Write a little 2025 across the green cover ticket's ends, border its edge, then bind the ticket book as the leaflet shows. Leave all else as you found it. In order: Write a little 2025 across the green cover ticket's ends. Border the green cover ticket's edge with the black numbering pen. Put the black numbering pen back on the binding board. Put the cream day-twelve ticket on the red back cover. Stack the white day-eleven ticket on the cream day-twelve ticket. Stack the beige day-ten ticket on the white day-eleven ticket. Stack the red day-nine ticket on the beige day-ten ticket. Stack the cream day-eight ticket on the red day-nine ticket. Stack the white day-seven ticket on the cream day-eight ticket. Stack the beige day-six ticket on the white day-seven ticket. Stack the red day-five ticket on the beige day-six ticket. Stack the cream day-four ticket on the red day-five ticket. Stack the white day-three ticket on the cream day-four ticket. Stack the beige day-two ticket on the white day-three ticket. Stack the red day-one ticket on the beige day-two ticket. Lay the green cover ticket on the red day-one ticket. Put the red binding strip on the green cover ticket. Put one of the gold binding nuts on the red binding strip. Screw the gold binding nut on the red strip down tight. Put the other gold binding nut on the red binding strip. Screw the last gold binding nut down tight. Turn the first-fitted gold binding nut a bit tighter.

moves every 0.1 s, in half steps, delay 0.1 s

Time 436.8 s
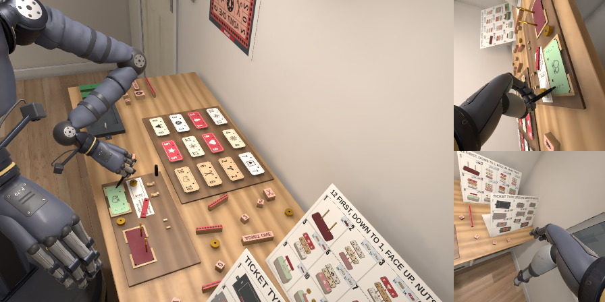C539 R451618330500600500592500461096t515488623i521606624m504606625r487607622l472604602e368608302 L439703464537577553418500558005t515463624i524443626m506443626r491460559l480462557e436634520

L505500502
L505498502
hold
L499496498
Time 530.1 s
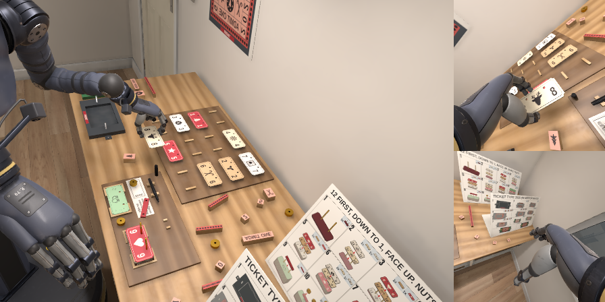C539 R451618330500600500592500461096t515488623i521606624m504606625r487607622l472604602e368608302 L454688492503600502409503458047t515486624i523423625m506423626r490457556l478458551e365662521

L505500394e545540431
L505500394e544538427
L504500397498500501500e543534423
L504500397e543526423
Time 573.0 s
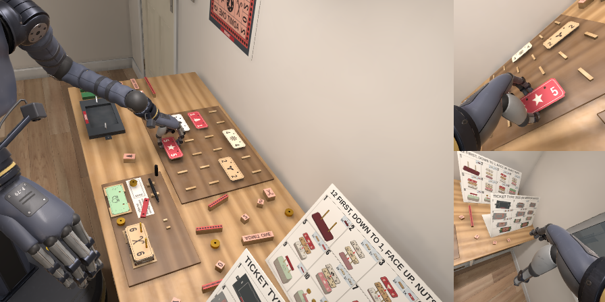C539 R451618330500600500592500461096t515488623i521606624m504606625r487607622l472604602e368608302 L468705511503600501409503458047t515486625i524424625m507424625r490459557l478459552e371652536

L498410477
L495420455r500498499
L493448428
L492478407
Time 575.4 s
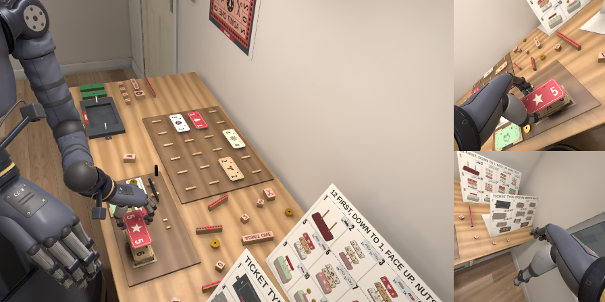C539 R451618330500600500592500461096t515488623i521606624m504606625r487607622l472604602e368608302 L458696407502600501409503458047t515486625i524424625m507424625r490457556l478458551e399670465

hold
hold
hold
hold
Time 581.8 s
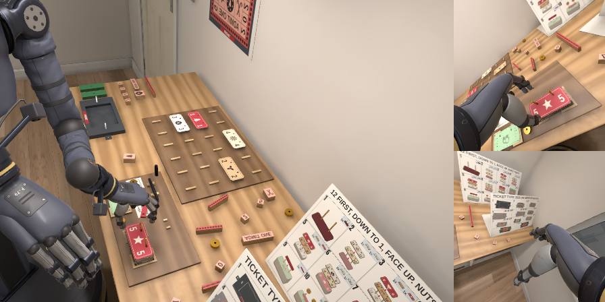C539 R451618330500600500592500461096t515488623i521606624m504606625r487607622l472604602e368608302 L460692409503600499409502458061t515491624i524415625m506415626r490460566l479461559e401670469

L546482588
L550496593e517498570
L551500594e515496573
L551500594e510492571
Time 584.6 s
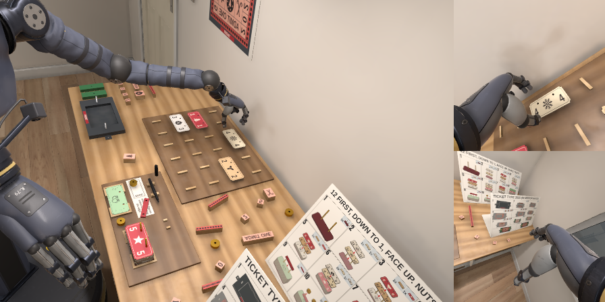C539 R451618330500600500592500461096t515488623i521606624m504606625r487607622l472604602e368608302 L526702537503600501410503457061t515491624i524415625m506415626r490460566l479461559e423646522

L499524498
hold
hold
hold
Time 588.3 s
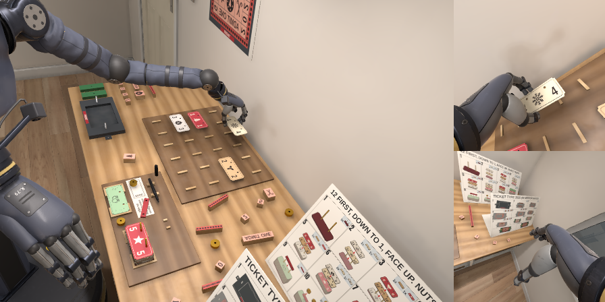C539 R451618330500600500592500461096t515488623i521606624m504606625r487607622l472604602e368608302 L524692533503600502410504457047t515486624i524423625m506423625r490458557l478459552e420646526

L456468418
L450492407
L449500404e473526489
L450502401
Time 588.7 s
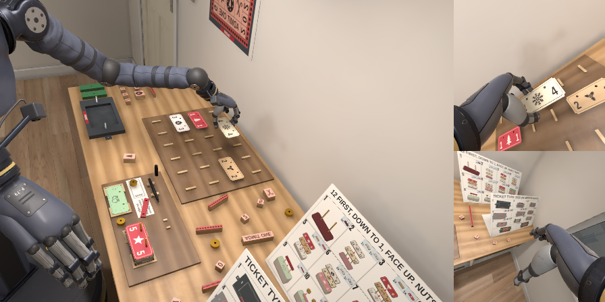C539 R451618330500600500592500461096t515488623i521606624m504606625r487607622l472604602e368608302 L514688514504600502410504457047t515486624i524423625m506423625r490458556l478458551e413651525

L450502401
L450502401
L449502404
L449500404
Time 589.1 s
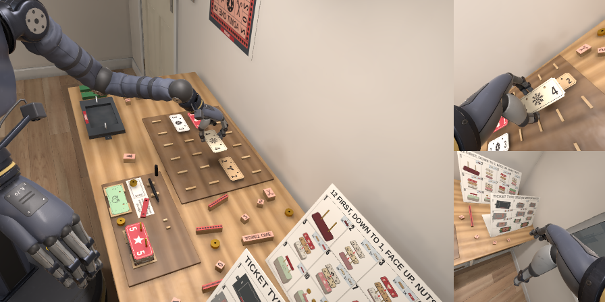C539 R451618330500600500592500461096t515488623i521606624m504606625r487607622l472604602e368608302 L503688493503600502410504457047t515486624i524423625m506423625r490458556l478458551e409657519

L449500404
L451500405e494522460
L451500405e497520456
L451500403e497522450
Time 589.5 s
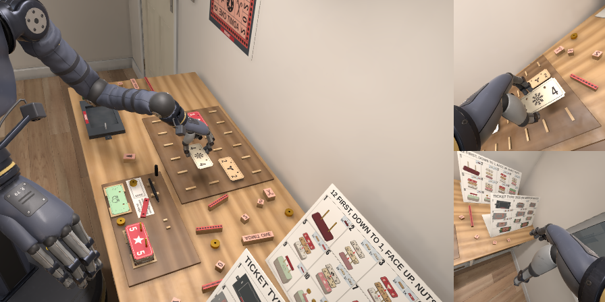C539 R451618330500600500592500461096t515488623i521606624m504606625r487607622l472604602e368608302 L492688472503600502410504457047t515486624i524423625m506423625r490458556l478458551e407663510

L449500404
L449500406
L449500406t502487499r500499500
L451500403
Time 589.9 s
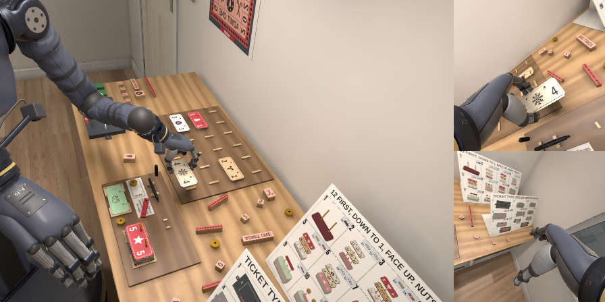C539 R451618330500600500592500461096t515488623i521606624m504606625r487607622l472604602e368608302 L481688451503600502410504457047t515486624i524423625m506423625r490457556l478458551e406668497

L451500403e498512435
L449502406
L449500406
L449500406
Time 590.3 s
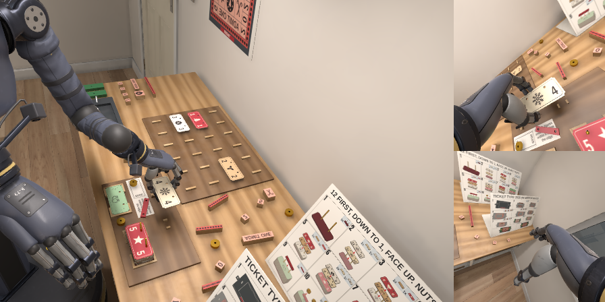C539 R451618330500600500592500461096t515488623i521606624m504606625r487607622l472604602e368608302 L470688430503600502410504457047t516486625i524423625m506423625r490457556l478458551e404670482

L451500405
L453506411e492498435
L457518420
L469530443
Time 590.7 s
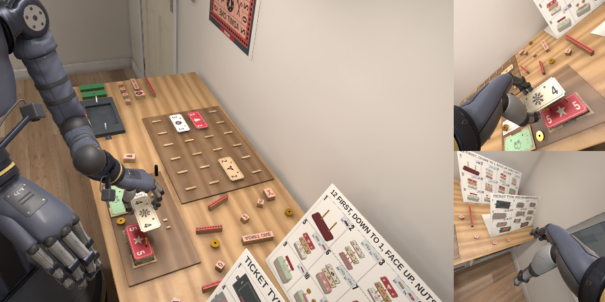C539 R451618330500600500592500461096t515488623i521606624m504606625r487607622l472604602e368608302 L460690410503600502410504457047t516486625i524423625m506423625r490457556l478458551e402670467

L486540473498502501500
L495536493
L498518501
hold
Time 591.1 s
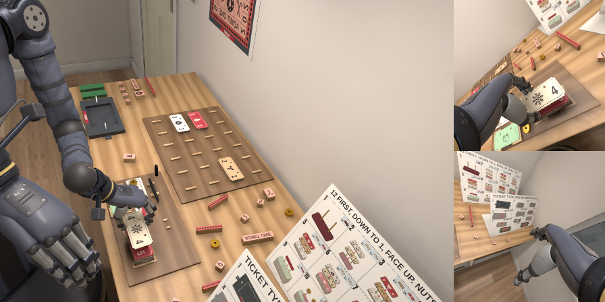C539 R451618330500600500592500461096t515488623i521606624m504606625r487607622l472604602e368608302 L458696406503600501409503458047t516486625i524423625m506423625r490457556l478458551e399670465

L501500502
hold
hold
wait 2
L501508502501502502500
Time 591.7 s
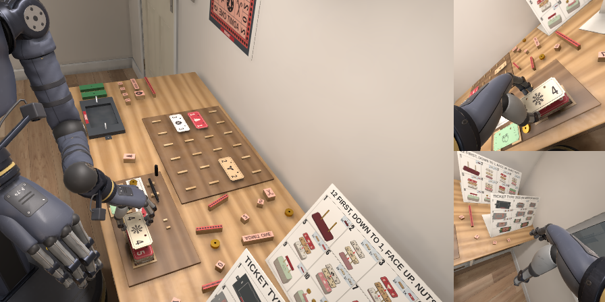C539 R451618330500600500592500461096t515488623i521606624m504606625r487607622l472604602e368608302 L458697407503600501409503458047t516486625i524423625m506423625r490457556l478458551e399670466

L501514502499502504500
L501516502
L501512502
L501506502
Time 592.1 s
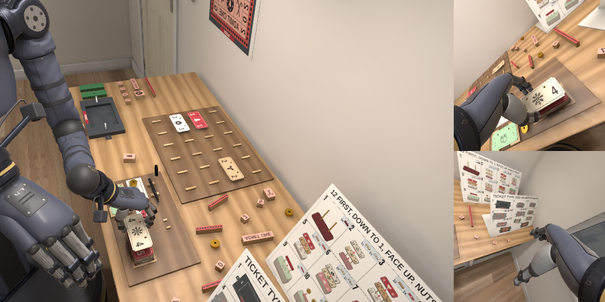C539 R451618330500600500592500461096t515488623i521606624m504606625r487607622l472604602e368608302 L458700407501600501409501459047t516486625i524423625m506423625r490457556l478458551e399671466

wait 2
Lt500487498
hold
L500500500
hold
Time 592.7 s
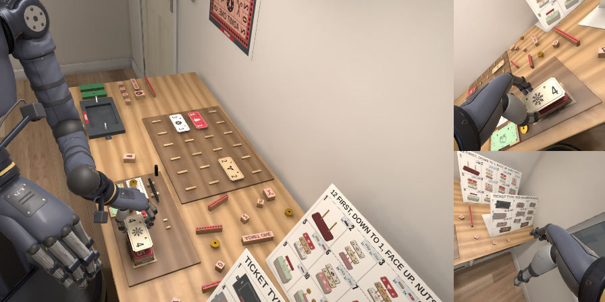C539 R451618330500600500592500461096t515488623i521606624m504606625r487607622l472604602e368608302 L458700407501600501409501459047t515486625i524423625m506423625r490457556l478458551e399671467

hold
L500510500
L500520500
L500524500
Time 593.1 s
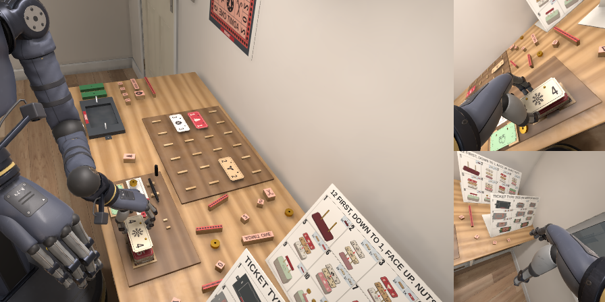C539 R451618330500600500592500461096t515488623i521606624m504606625r487607622l472604602e368608302 L458702407501600501409501459047t515486624i524423625m506423625r490457556l478458551e398671467

L500522500
L501516502
L501508502498502501500
L498504501
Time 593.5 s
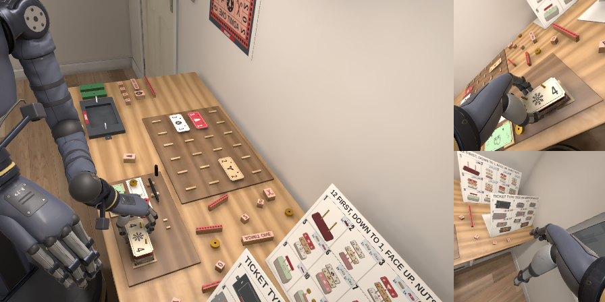C539 R451618330500600500592500461096t515488623i521606624m504606625r487607622l472604602e368608302 L458706407501600500409501459047t515486624i524423625m506423625r490457556l478458551e397671467

L497500499500500500500
hold
L501500497
hold
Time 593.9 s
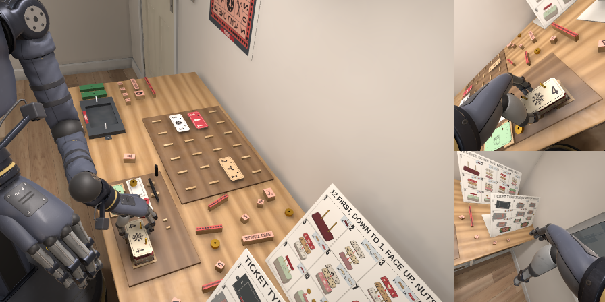C539 R451618330500600500592500461096t515488623i521606624m504606625r487607622l472604602e368608302 L458706407501600500409501459047t515486624i524423625m506423625r490457556l478458551e397671467

L503500501
L501502502
hold
hold
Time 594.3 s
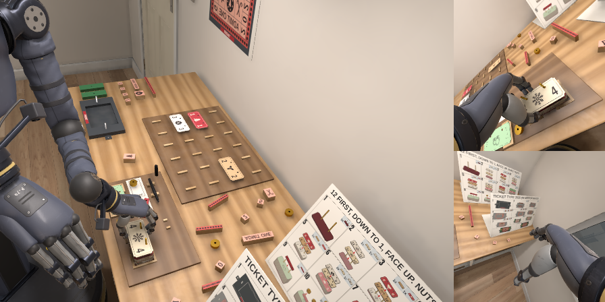C539 R451618330500600500592500461096t515488623i521606624m504606625r487607622l472604602e368608302 L458706407501600500409501459047t515486624i524423625m506423625r490457556l478458551e397671467

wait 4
L498508501
L498516501
L498512501
L500504500
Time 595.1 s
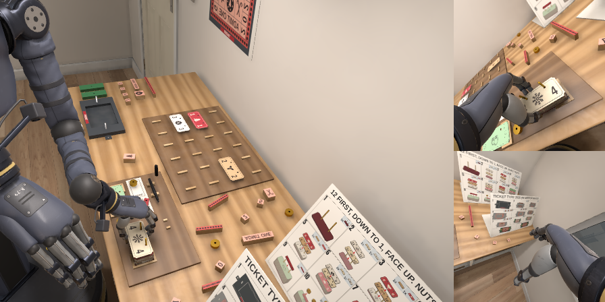C539 R451618330500600500592500461096t515488623i521606624m504606625r487607622l472604602e368608302 L458708407501600500409501459047t515486624i524423625m506423625r490457556l478458551e397671467

hold
L500500500
Lt501491499i499505500m500504499
Lt500497500i500502500m500502500
Lt500501500i500499500m500499500
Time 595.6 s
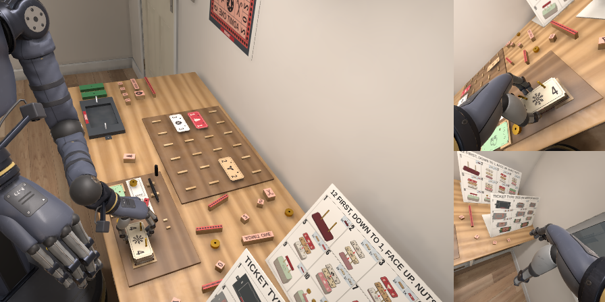C539 R451618330500600500592500461096t515488623i521606624m504606625r487607622l472604602e368608302 L458708407501600500409501459048t515486624i524423626m507423625r490457556l478458551e397671467

Lt500502500i500498500m500498500
Lt500503500i500497500m500496500
Lt500504500i500496500m500496500
Li500495500m500495500r500502503l500502504
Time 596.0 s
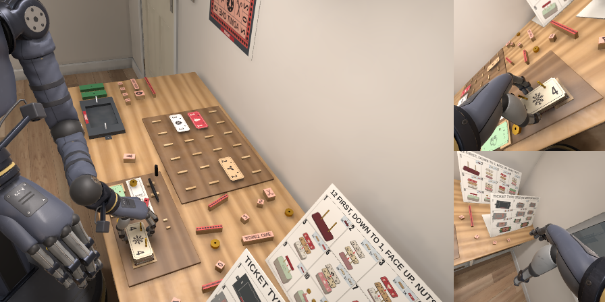C539 R451618330500600500592500461096t515488623i521606624m504606625r487607622l472604602e368608302 L458708407501600500409501459055t515489625i524420625m507419625r490457556l478458551e397671468

Ll500501503
Lr500502507l501502506
Lr500500504l500500503
Lr500501503l500500503
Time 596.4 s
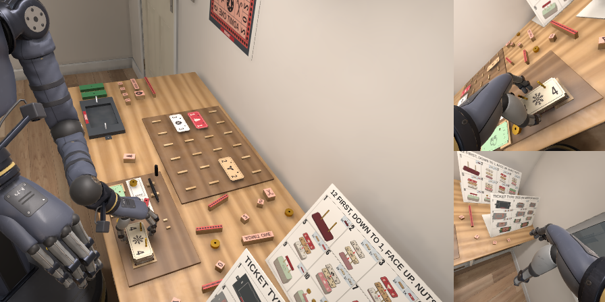C539 R451618330500600500592500461096t515488623i521606624m504606625r487607622l472604602e368608302 L458708407501600500409501459060t515491625i524416625m507416625r490459562l478460556e397671468

Lr500500502l500500502
Lt500499500
Lr500500502
Lr500500502l501500501
L500496500
L500476500e511498500
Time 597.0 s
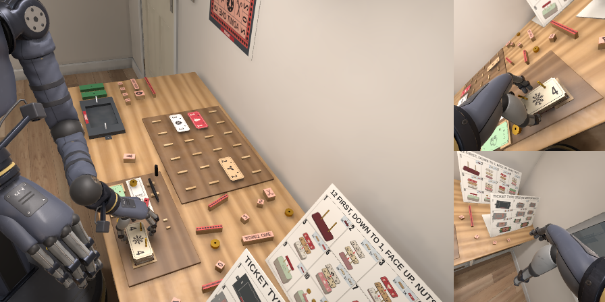C539 R451618330500600500592500461096t515488623i521606624m504606625r487607622l472604602e368608302 L458708407501600500409501459060t515491625i524416625m507416625r490459565l479460559e397671467

L500454500l500501501
L500436500
L500426500
L500432500
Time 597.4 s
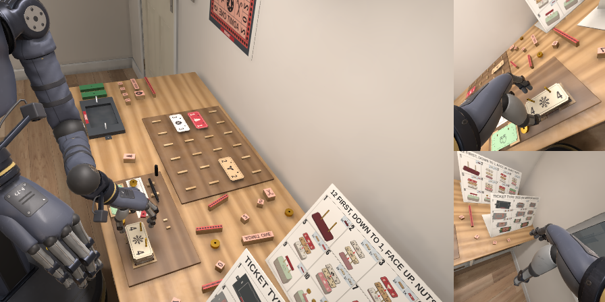C539 R451618330500600500592500461096t515488623i521606624m504606625r487607622l472604602e368608302 L458695407501600500409501459059t515491625i524416625m507416625r490459566l479461560e400670466

L500448500
L500472500
hold
hold
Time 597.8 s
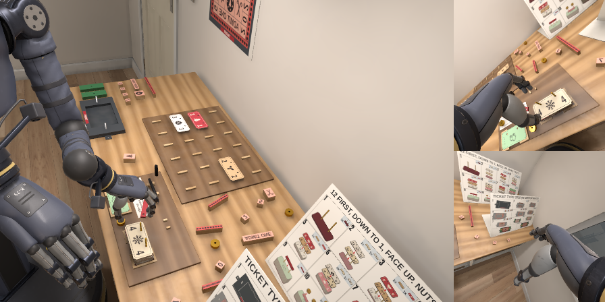C539 R451618330500600500592500461096t515488623i521606624m504606625r487607622l472604602e368608302 L458688407501600500409501459059t515491625i524416625m507416625r490459566l479461560e401670464

L500498500
R500490500e500490500 L500490500e505488502
R500472500e500472500 L500474500e505472502
R500458500e500460500 L501458502e503460501
R499452503e503456501 L499450503e501456497
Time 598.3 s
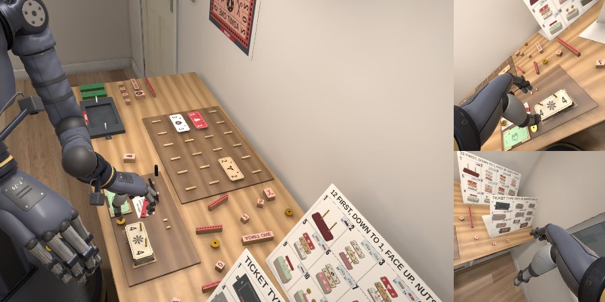C539 R451612330500600500592500461096t515488623i521606624m504606625r487607622l472604602e368603302 L458683407501600500409501459059t515491625i524416625m507416625r490459566l479461560e402664464

R499450503e503454501 L498450501e501456497
R500456500e500456500 L500458500e502458499
R499472498e496464499 L500472500e499460503
L500488500
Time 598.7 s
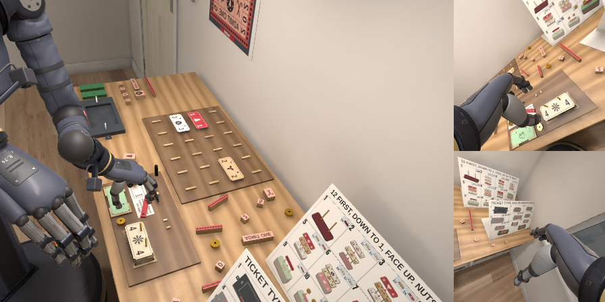C539 R451603330500600500592500461096t515488623i521606624m504606625r487607622l472604602e368593302 L458673407501600500409501459059t515491625i524416625m507416625r490459566l479461560e402655464

R500498500
hold
hold
hold
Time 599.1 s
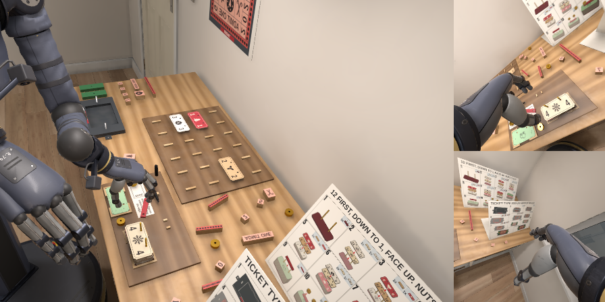C539 R451603330500600500592500461096t515488623i521606624m504606625r487607622l472604602e368593302 L458673407501600500409501459059t515491625i524416625m507416625r490459566l479461560e402655465

B499500498
B494500488
B485500471
R491498499 B476501455
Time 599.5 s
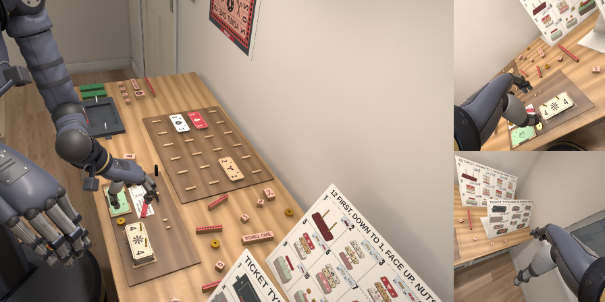C539 R446603326499600500591501458096t515488623i521606624m504606625r487607622l472604602e360593302 L455674403500600500407500463059t515491625i524416625m507416625r490459566l479461560e400655463

L491494499 B470502444
B469502442
B471501447
B476501458
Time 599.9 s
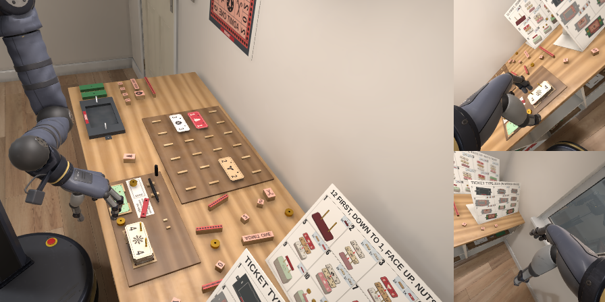C539 R411603316501600500582500443096t515488623i521606624m504606625r487607622l472604602e325593307 L435673390501600500402501480059t515491625i524416625m507416625r490459566l479461560e393654458

B485500473
B496500488
R510502499 L506504500 B510500486
R509504495 L506504498 B524499469
